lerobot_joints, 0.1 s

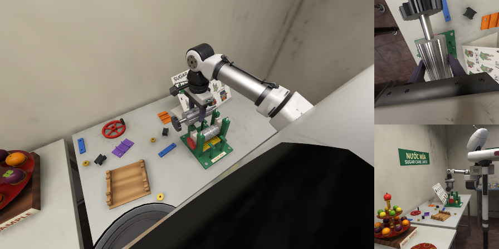R joints 102 99 -77 112 104 -99 -76, 555 -308 258, -1 0 -100, 100 -2 -1, 55. Torso joints 675. Base. Head -34 49. Camera 235 -45 664, 54 -37 -75, -56 -83 0
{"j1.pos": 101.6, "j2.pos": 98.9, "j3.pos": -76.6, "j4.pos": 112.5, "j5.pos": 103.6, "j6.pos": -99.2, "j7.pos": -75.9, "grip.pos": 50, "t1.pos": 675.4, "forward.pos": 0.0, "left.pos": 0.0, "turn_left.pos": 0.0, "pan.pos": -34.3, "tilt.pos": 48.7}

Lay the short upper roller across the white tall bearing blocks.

{"j1.pos": 103.5, "j2.pos": 97.1, "j3.pos": -78.1, "j4.pos": 107.2, "j5.pos": 100.6, "j6.pos": -99.7, "j7.pos": -84.7, "grip.pos": 41, "t1.pos": 677.0, "forward.pos": -0.1, "left.pos": -0.2, "turn_left.pos": 0.0, "pan.pos": -34.3, "tilt.pos": 48.7}
